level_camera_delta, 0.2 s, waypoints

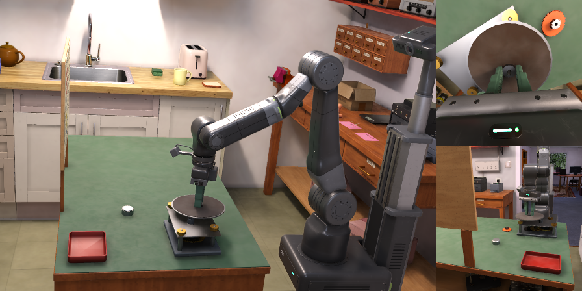R 11 695 1523, 0 100 0, 13 0 99, 24. Base. Camera 798, 3 32 95, 99 -10 0

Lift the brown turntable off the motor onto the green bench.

R500492500500500500487 B500500500
